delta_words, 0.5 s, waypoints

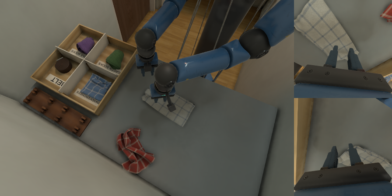R -24 640 398, 0 100 -1, 99 0 11, 33. L 34 636 252, -4 100 2, -99 -4 -14, 31. Base. Camera 731, -4 93 37, 100 4 0

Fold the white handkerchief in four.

R left 13 up 4 near 45 tipaway 1 ccw 35 L right 65 up 1 near 16 ccw 33 tipright 2 B500500500
